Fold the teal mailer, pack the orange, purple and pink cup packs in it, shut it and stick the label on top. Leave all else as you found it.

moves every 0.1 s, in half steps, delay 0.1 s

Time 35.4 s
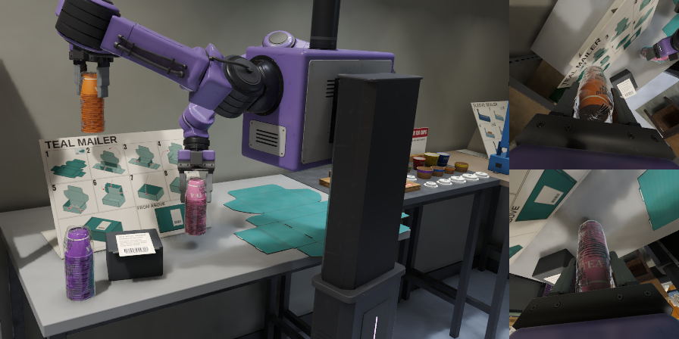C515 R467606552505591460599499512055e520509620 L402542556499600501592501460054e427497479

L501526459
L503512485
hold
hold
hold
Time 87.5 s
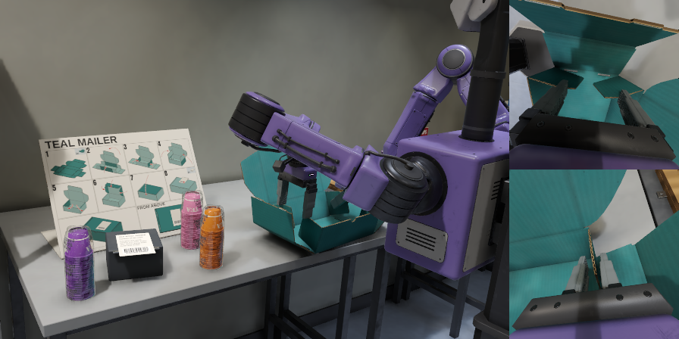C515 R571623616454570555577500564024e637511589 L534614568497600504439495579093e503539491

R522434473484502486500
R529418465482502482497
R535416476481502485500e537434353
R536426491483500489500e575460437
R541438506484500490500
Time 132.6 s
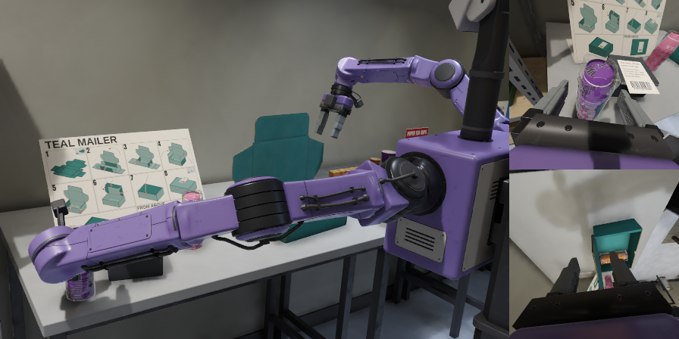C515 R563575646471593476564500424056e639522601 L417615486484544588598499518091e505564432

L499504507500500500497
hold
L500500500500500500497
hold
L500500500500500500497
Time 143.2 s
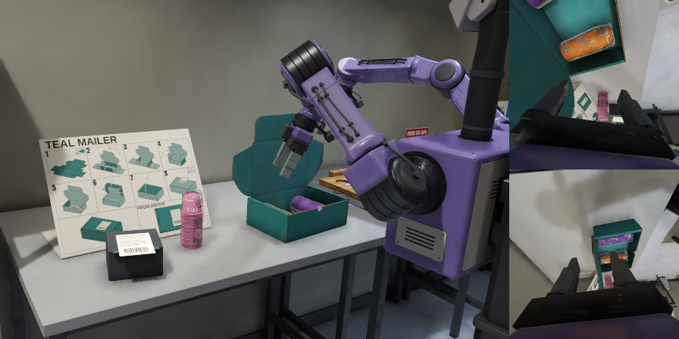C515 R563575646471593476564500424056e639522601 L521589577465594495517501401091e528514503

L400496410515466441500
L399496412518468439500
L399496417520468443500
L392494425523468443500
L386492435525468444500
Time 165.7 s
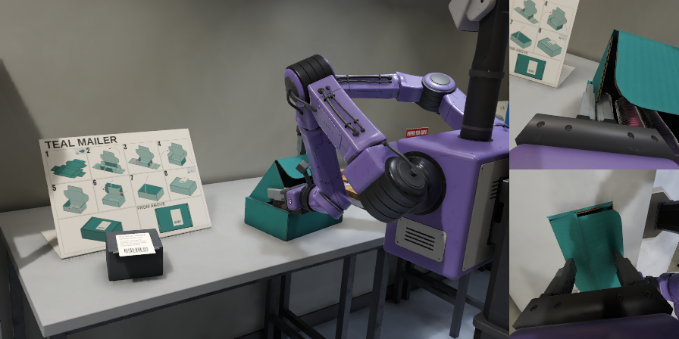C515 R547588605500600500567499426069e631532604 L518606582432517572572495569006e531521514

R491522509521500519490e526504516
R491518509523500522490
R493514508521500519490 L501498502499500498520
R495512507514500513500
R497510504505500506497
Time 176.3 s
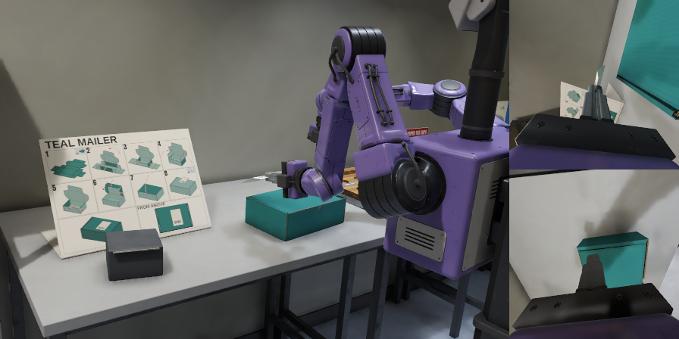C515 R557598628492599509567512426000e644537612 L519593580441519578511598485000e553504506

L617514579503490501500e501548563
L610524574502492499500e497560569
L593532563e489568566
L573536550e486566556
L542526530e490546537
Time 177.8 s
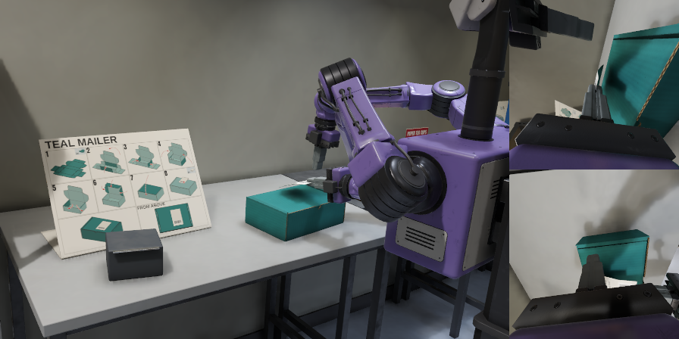C515 R554599626492599509567512426000e643537611 L547603600436518574512598487000e550522525

R430528451e433512478 L508542489e484542522
R430532446e431514475 L508530489e488532515
R438532449501502502500e437516474 L505518493e491520509
R448530455e448516477 Le496510505
R464532469e463516485
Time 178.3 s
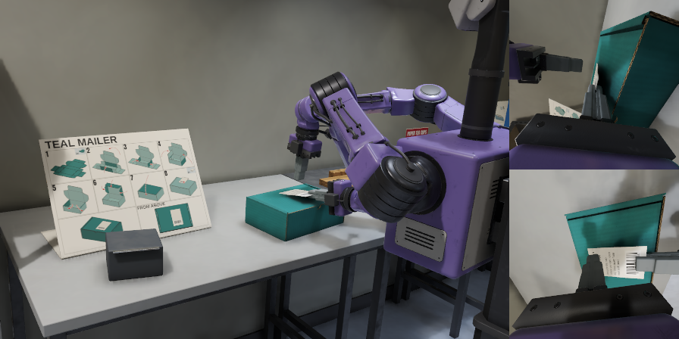C515 R539605615492599509565512425000e628540606 L549610598436518574512598487000e547530529

R480544483e479520495
R493548495500500500500e489522501
R500546500e493522504
R501530502
R502518499
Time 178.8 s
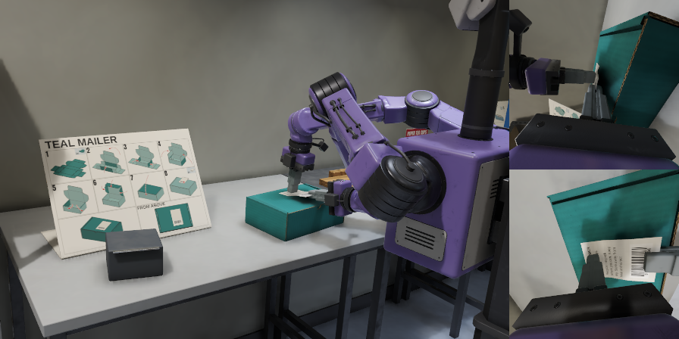C515 R536614612492599509565512425000e623545605 L549610598436518575512598487000e546531530

L502496499500500500514
L502494499
L507492492e498496496
L519492477e496498497
L528492463e502500499
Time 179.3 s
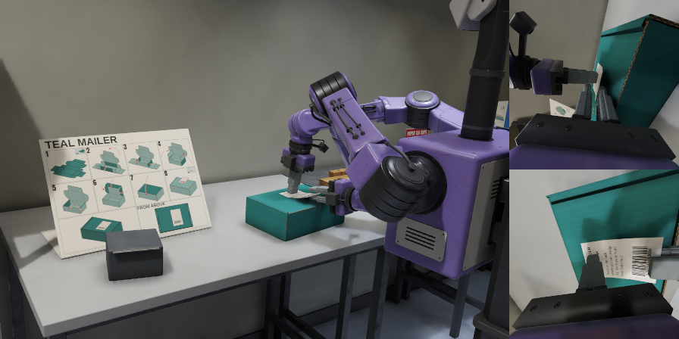C515 R536614612492599510565513425000e623545605 L550609597436518575511598487014e546530529

L535494458e512494501
R502504499 L519492459500494500500
R504490498 L489486461500484500500
R516484483 L457478455500472500500
R534484460 L436470441500460500500
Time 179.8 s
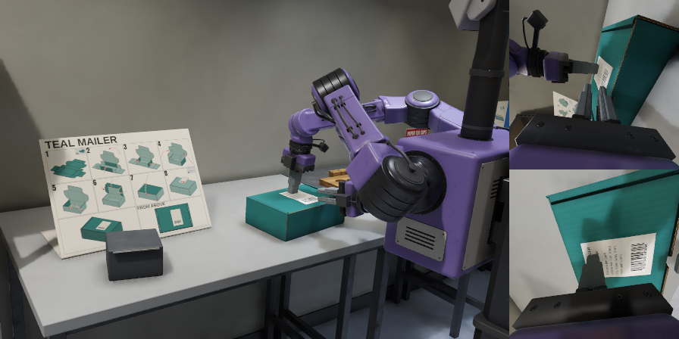C515 R536614612492599509565512425000e623544605 L553607588432518571512598487014e547528529

R539498453 L429464426500454500500
R530518467e522496511 L431462418500450500500
R513526486 L434462415500450500500
R503522496 L438464413500450500500
L443464410501448502536e496468471
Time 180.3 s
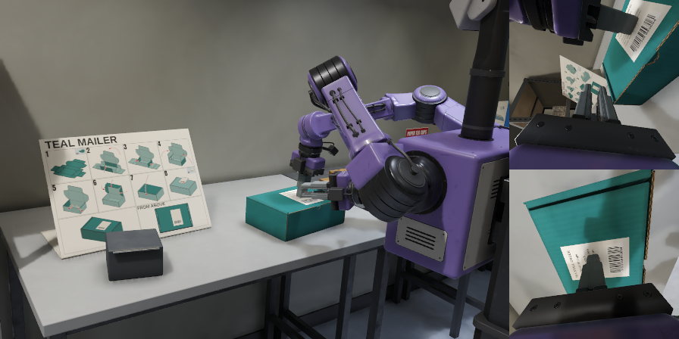C515 R542615605491599510565513425000e628541607 L538599570412518543516598492014e544522523

L450464407501448502500e498468470
R502504499 L460468413500452500500
R503488496 L470472423500460500500
R513482482 L481480445498470501500
R534482460
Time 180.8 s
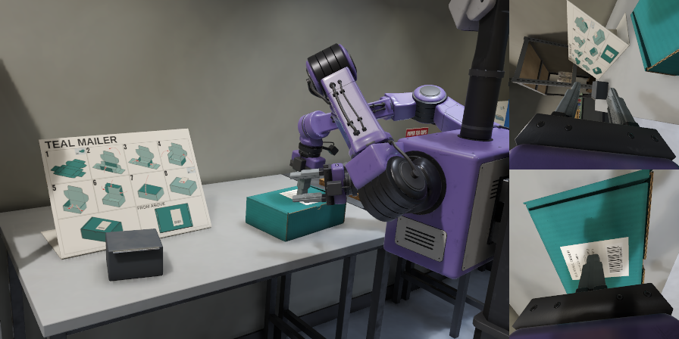C515 R542614605492599509565512425000e628541607 L529592551402518510518598499050e542515516

R541500452
R531520468e517496507 L501498497500498500500
R513528486e504512507
R503522496
hold
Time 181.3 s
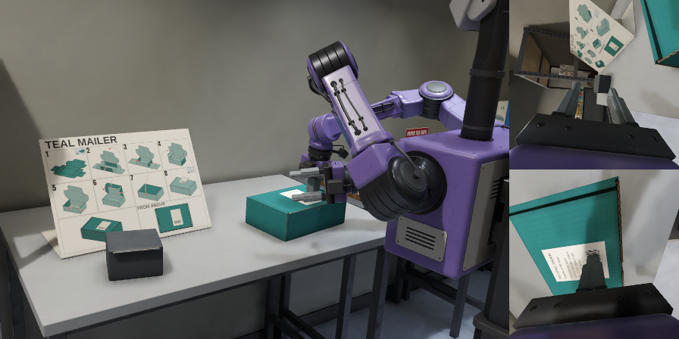C515 R549615598492599510565513425000e632538608 L528590548402517505517598499050e542514514

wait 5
L496502502
hold
hold
hold
R500482500 L498500501
R505450504500500500510
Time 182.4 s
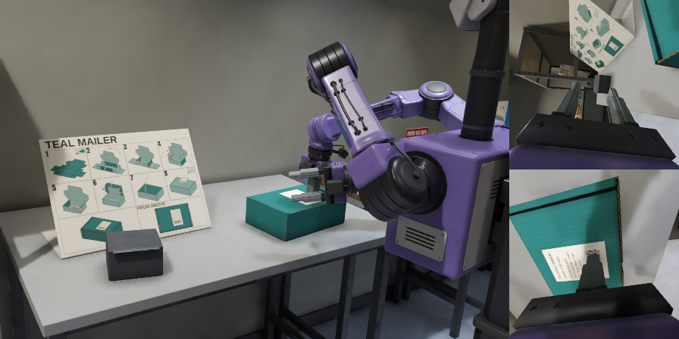C515 R549615598492599510565513425000e632538608 L528591549402517505517598499050e542514515

R523420518500500500508
R548410532500500500523e560466508
R576420551e588476518
R595434568500500500532e606486522
R605444579e616492520
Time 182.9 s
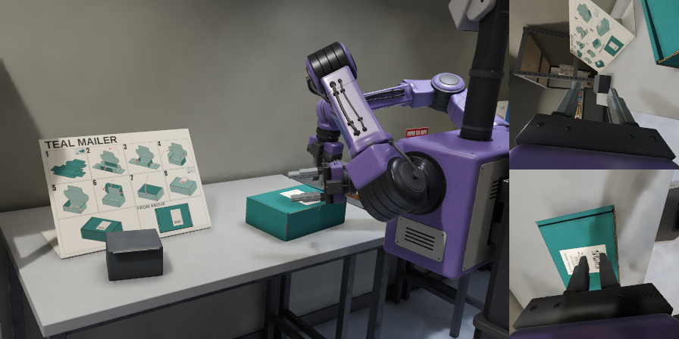C515 R556600603492599510565513425023e642532609 L528591548402517505517598499050e542514514

R608448580499500498510e615500513
R596456570
R579464554
R549478534
R522490516
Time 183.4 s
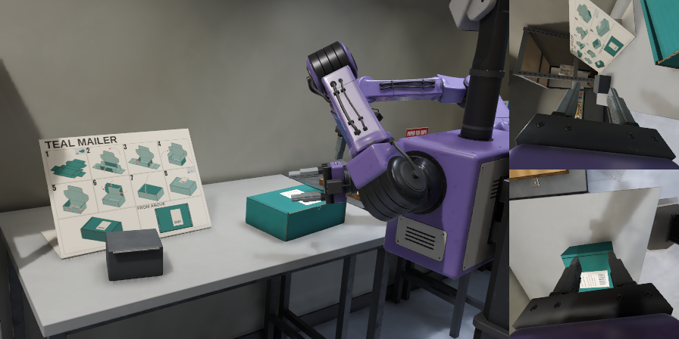C515 R577589619491599509565513425050e666531612 L528591549402517505517598499050e542514515

hold
hold
hold
hold
hold
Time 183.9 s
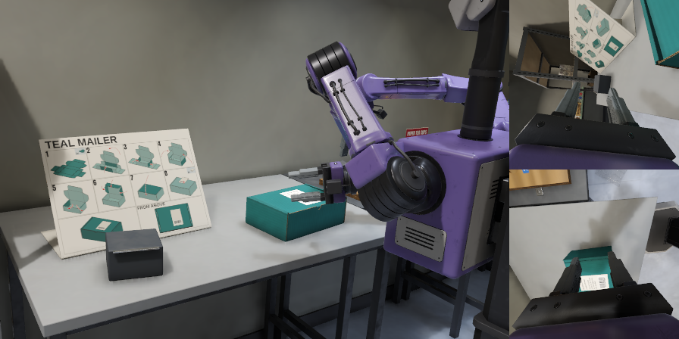C515 R580588621492599509565512425050e668531612 L528591549402518505517598499050e542514515

hold
hold
hold
hold
hold
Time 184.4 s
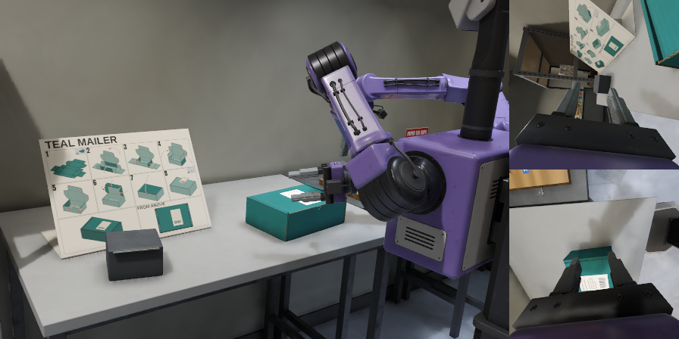C515 R580588622492599509565512425050e668531612 L528591549402518505517598499050e542514515

hold
hold
hold
hold
hold
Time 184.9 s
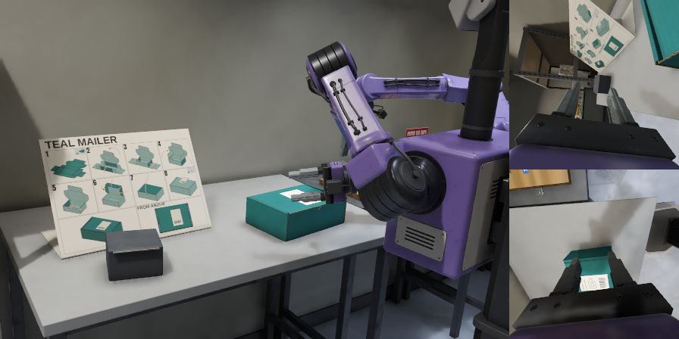C515 R580588622492599509565512425050e668531612 L528591549402517505517598499050e542514515

done
